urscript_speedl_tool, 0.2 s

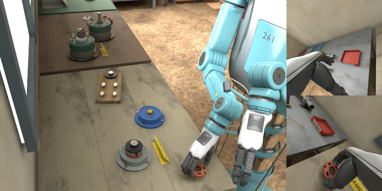R 201 724 623, 0 100 0, -81 0 -58, 54, tips 15 11 124, 21 80 125, 4 80 125. L 259 539 488, 0 100 0, 32 0 95, 96, tips 15 12 123, 21 -106 124, 4 -106 125. Base. Camera 760, 2 58 82, 100 -3 0

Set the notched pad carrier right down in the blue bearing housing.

speedl(in_tool([-0.161, -0.022, -0.177, -0.01, 0.00, 0.31]), a=5) # right
rq_move(151) # right
set_thumb([0.000, 0.000, 0.000]) # right
set_index([0.000, 0.000, 0.000]) # right
set_middle([0.000, 0.000, 0.000]) # right
speedl(in_tool([0.000, 0.000, 0.000, 0.00, 0.00, 0.00]), a=5) # left
rq_move(0) # left
set_thumb([0.000, 0.000, 0.000]) # left
set_index([0.000, 0.000, 0.000]) # left
set_middle([0.000, 0.000, 0.000]) # left
set_base([0.000, 0.000, 0.00])
